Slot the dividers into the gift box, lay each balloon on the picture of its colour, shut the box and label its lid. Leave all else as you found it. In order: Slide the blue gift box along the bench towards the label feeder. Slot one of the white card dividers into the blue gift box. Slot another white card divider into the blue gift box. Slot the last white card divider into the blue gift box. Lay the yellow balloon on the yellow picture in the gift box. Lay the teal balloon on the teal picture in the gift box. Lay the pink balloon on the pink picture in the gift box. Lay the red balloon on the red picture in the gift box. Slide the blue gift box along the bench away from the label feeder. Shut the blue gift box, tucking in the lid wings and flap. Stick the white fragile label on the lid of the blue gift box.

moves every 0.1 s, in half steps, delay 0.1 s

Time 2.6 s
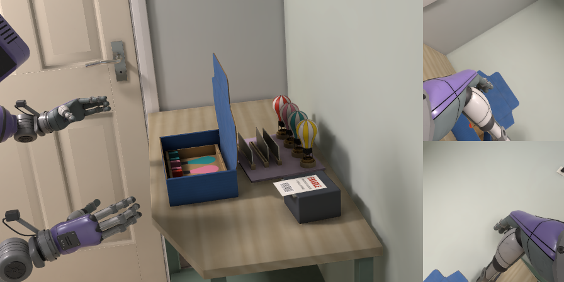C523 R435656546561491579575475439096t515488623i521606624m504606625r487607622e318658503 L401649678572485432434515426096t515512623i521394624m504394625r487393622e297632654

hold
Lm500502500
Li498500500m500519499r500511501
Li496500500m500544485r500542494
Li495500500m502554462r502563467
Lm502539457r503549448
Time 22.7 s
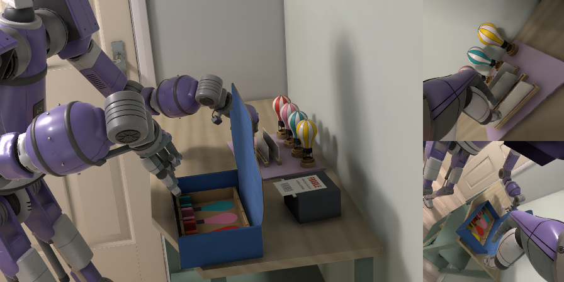C523 R469638527542591506487500599018t515524625i515570626m506543574r490540566e388612516 L509687692491590542402500480005t515467625i516439625m506456574r490460566e425654705

L500518498
L500512498
L500506500
hold
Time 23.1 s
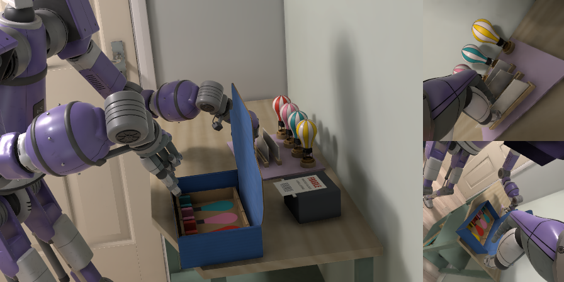C523 R469638527542591506487500599018t515524625i515570626m506543574r490540566e388612516 L509690692491591542402500480005t515467625i516439625m506456574r490460566e424655705

hold
hold
Lt500494499i500504500
L500498500
Lt500495500i500505500
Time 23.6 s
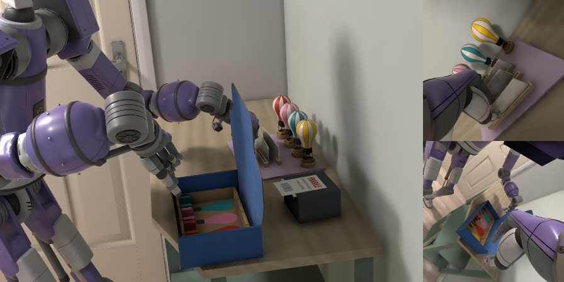C523 R469638527542591506487500599018t515524625i515570626m506543574r490540566e388612516 L508691692491591542402500480000t515463624i516442625m506456574r490460566e424655705

Lt500497500i500505500
Lt500497500i500505500
Lt500496500i500505500
Lt501491497i502510496m500500499r500500499
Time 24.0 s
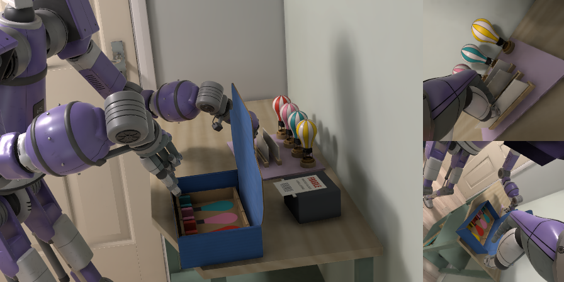C523 R469638527542591506487500599018t515524625i515570626m506543574r490540566e388612516 L509691692491591542402500480000t515461624i516446626m506456574r490460566e424655705

Lt503481492i504519491m500500497r500500497
Lt504472486i505526485
Li505524486m500500497r500500497
Lt503472487i505527486m500500497r500500497
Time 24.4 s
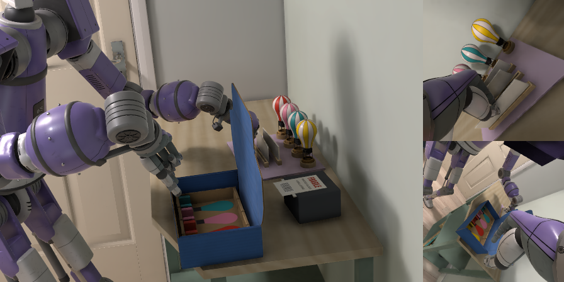C523 R469638527542591506487500599018t515524625i515570626m506543574r490540566e388612516 L509691692491591542402500480000t515459624i517447625m506456571r490460563e424655705

Lt503474488m500500497r500500497
Lm500500497r500500497
Li505529485m500500497r500499497
hold
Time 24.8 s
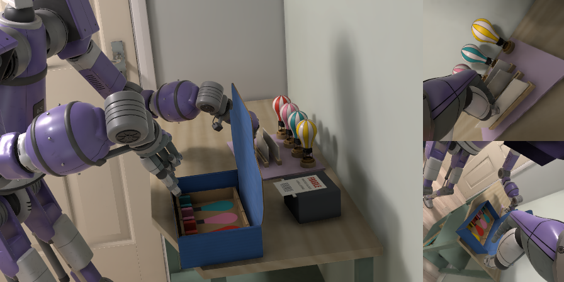C523 R469638527542591506487500599018t515524625i515570626m506543574r490540566e388612516 L509691692491591542402500480000t515459624i517447626m506456566r490459558e424655705

L500498500m500500497r500499498
L500492500
L500480500
L498464500m500499498r500499499
L493454493500504500500
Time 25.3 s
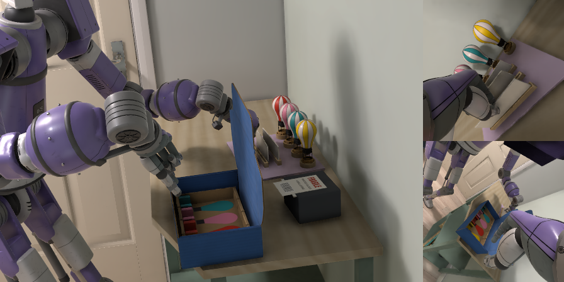C523 R469638527542591506487500599018t515524625i515570626m506543574r490540566e388612516 L509689692491591542402500480000t515459624i517447626m506456564r490459557e425655705

L485446482500508498500
L467450465500516498500
L450458446500526498500t506474487r500499499
L434470426498536498500e470508515
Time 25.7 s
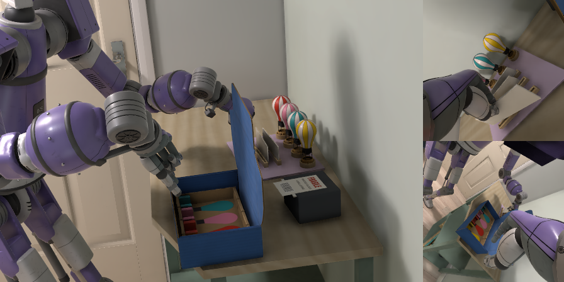C523 R469638527542591506487500599018t515524625i515570626m506543574r490540566e388612516 L504678687496591542401501488000t513458624i517448626m506455563r490458556e423655707

L425476412498540498500e468508512
L428480403498542498500e476510500
L439478397496544499500e488510488
L450482389494546501500e502512475
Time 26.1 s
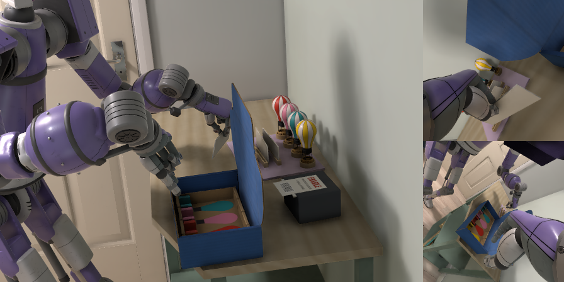C523 R469638527542591506487500599018t515524625i515570626m506543574r490540566e388612516 L491673671508591540401503513000t513458623i517447626m506455563r490457555e418656709

L465480384496544501500e515508461
L473484381496544503500t507474488e524506451
L480486376496546501500e529504446
L482492377498548500500
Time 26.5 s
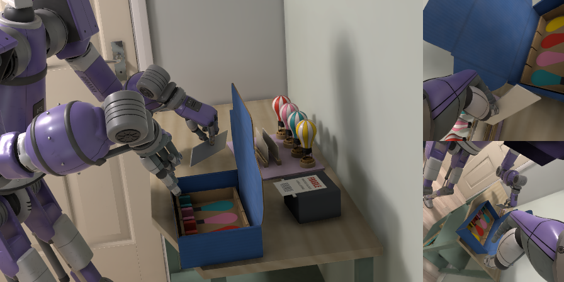C523 R469638527542591506487500599018t515524625i515570626m506543574r490540566e388612516 L483669647520592533410504544000t513458623i517447626m506455563r490457555e420658701

L487494378498548498500
L491496378498550498500
L495500379498550498500
L499504378497554496500
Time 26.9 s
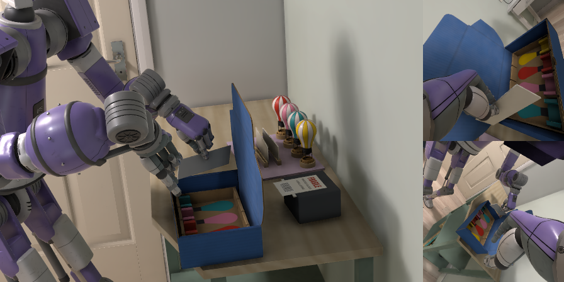C523 R469638527542591506487500599018t515524625i515570626m506543574r490540566e388612516 L480668622530592524430504572000t514458624i517447626m506455563r490457555e426658690

L503508380495554497500
L510514386495552497500
L517522391497550494500
L519532411497542494500t508474487
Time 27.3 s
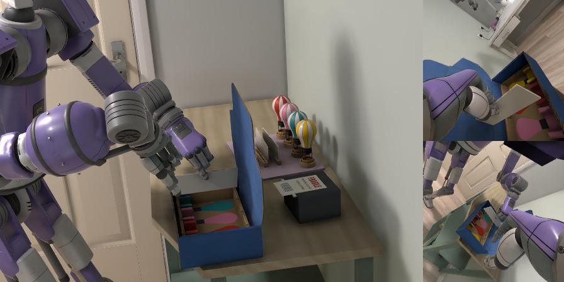C523 R469638527542591506487500599018t515524625i515570626m506543574r490540566e388612516 L481669596539592509462507592000t514458624i517447626m506455563r490457555e433655679

L517542434497532496500
R500500500 L511546459498520498500
L507542484
L504532497
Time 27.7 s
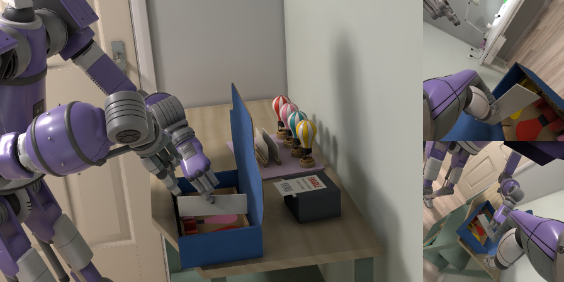C523 R469638527542591506487500599018t515524625i515570626m506543574r490540566e388612516 L484676581543590499485508599000t514458624i517447626m506455563r490457555e437652673

L500516500
hold
hold
hold
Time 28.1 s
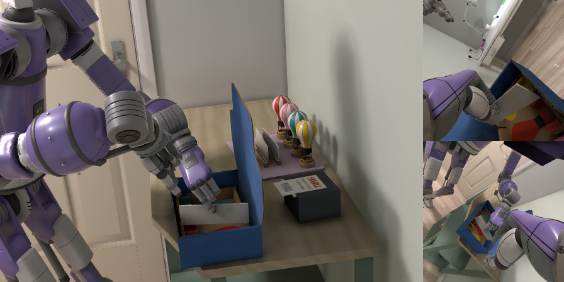C523 R469638527542591506487500599018t515524625i515570626m506543574r490540566e388612516 L484681580543590498486508599000t514458624i517447626m506455563r490457555e436652673

L500500502498498498500
L500502502491492497500
L500506502486484499500t508474488
L498508502479478498500
L498508502479478498500
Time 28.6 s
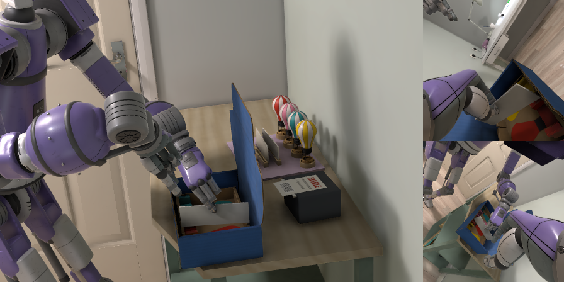C523 R469638527542591506487500599018t515524625i515570626m506543574r490540566e388612516 L484681580544590496480514597000t514458624i517447626m506455563r490457555e433655674

L498510502487486498500
L500512502494494499500
L500512500498496498500
L498514500
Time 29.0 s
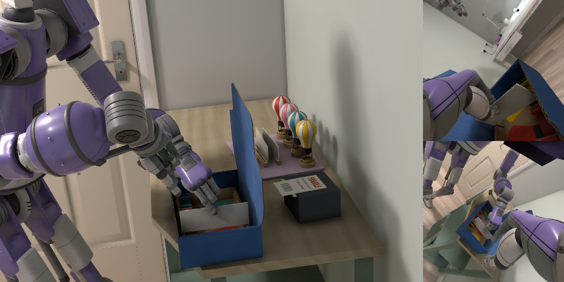C523 R469638527542591506487500599018t515524625i515570626m506543574r490540566e388612516 L484683581545589491470524592000t514458624i517447626m506455563r490457555e427658674

L500512500t509474487
L500512500498500500500
L500514500
L500514500
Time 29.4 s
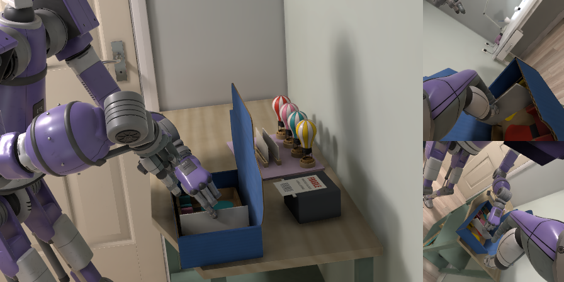C523 R469638527542591506487500599018t515524625i515570626m506543574r490540566e388612516 L484685581546588491469525592000t514458624i517447626m506455563r490457555e425659674

L500514500
L500514500
L500514500
L500514500
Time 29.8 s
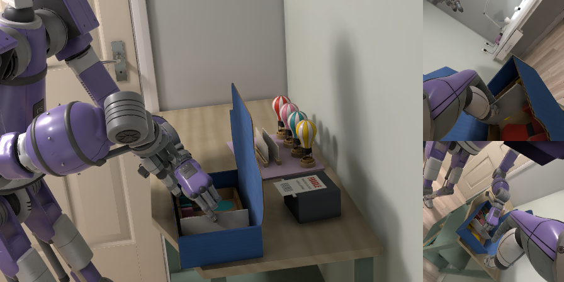C523 R469638527542591506487500599018t515524625i515570626m506543574r490540566e388612516 L484688581546588491469525592000t514458624i517447626m506455563r490457555e425659674

L500514500
L500514500
L500514498
L500512498
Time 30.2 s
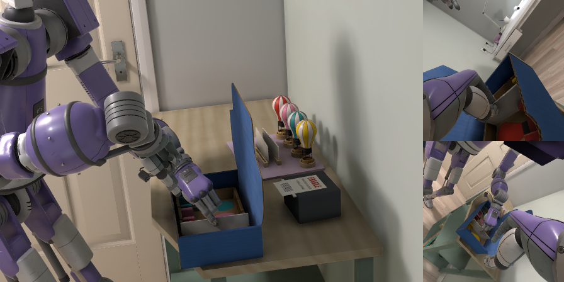C523 R469638527542591506487500599018t515524625i515570626m506543574r490540566e388612516 L484691581546588491469525592000t514458624i517447626m506455563r490457555e424660674

L500512500
L500514500t510474488
L502518502
L502522502
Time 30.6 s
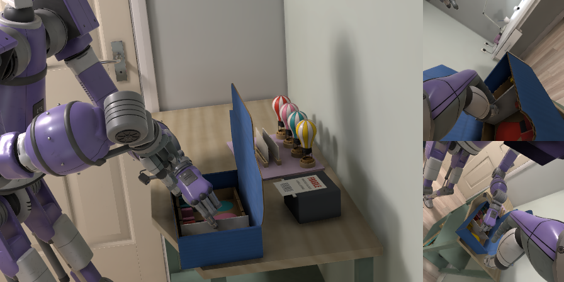C523 R469638527542591506487500599018t515524625i515570626m506543574r490540566e388612516 L484692580546588490470526592000t514458623i517447626m506455563r490457555e423660674

L502500500500500500500
L500500500502500502500t504474488
L502502500
hold
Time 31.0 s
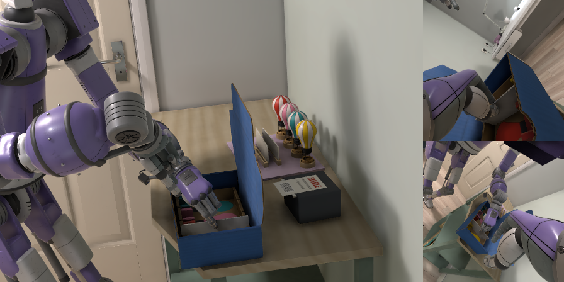C523 R469638527541591506487500599018t515524625i515570626m506543574r490540566e388612516 L484692580546588490470526592000t514458624i517447626m506455563r490457555e424660674

hold
hold
Lt505477490i504524488
L500502502t502490497i501511496
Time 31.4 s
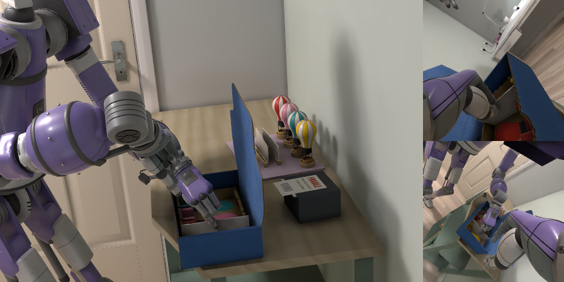C523 R469638527542591506487500599018t515524625i515570626m506543574r490540566e388612516 L484692580546588491470525592000t513458624i517447626m506455563r490457555e424660674

Lt500501500i500499500
Lt500501500
Lt501502500i501499500
Lt501502500i500499500
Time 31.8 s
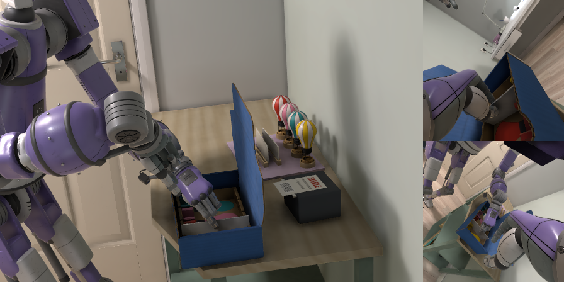C523 R469638527542591506487500599018t515524625i515570626m506543574r490540566e388612516 L484692581546588491470525592000t513460624i517444626m506455563r490457555e424660674

Lt501504500i500496500m500500501
Lt501507500i499494499m500500502r500502505
Lt502505500i499495499m500501507r500501505
Li499498500m500501504r500501505
Lm500501507r500501505
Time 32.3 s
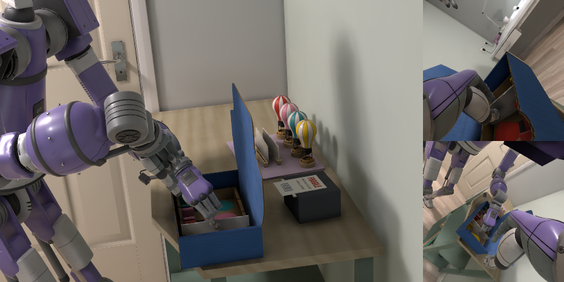C523 R469638527542591506487500599018t515524625i515570626m506543574r490540566e388612516 L484692581546588491470525592004t514466624i516440625m506456566r490458559e424660674

L500498500m500500505r500501505
Lm500500505r500501504
L500494500t500501501
L500490500
